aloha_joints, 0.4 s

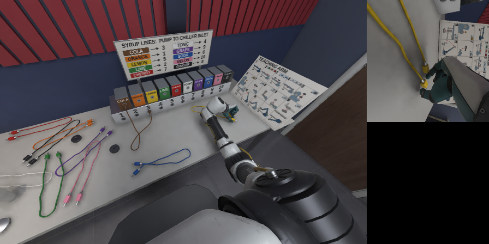R joints 20 24 78 -29 -90 26, 418 -551 18, -49 -43 -76, 66 -75 0, 16, tips 15 25 125, 15 68 125, 7 44 75, -10 40 66, -21 39 60. Torso joints 353. Base. Head -25 48. Camera 78 -37 600, 58 -28 -76, -42 -91 1
[0.355, 0.427, 1.362, -0.506, -1.573, 0.459, 0.16, 0.015, 0.025, 0.125, 0.015, 0.068, 0.125, 0.007, 0.044, 0.075, -0.010, 0.040, 0.066, -0.021, 0.039, 0.060, 0.353, 0.000, 0.000, 0.000, -0.436, 0.838]

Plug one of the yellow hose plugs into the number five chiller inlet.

[0.346, 0.432, 1.362, -0.491, -1.559, 0.463, 0.17, 0.015, 0.025, 0.125, 0.015, 0.068, 0.126, 0.007, 0.044, 0.075, -0.010, 0.040, 0.065, -0.021, 0.039, 0.060, 0.353, 0.000, 0.000, 0.000, -0.436, 0.838]
